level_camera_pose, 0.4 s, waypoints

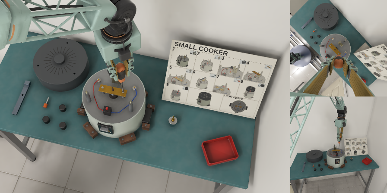R -81 1023 593, -1 100 2, 91 0 42, 31. Base. Camera 2141, 0 90 44, 100 0 0
R480756398499600502591500542031 B500500500

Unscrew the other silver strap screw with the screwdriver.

R480756399498600501546500589000
